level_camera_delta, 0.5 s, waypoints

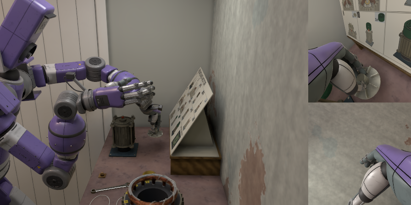R -49 257 861, 79 -18 59, 58 -10 -81, 96, tips 15 -12 123, 21 106 124, 4 106 125, -13 107 122. L 2 626 1309, 1 100 0, -37 0 -93, 14, tips 14 -33 124, 24 -61 126, 6 -62 124, -10 -42 56. Base. Camera 747, 0 35 94, 100 0 0

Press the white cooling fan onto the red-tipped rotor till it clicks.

R500501500500500500500t500500500 L444396503500522500486t506473489i496517494m500509496r500500500 B500500500
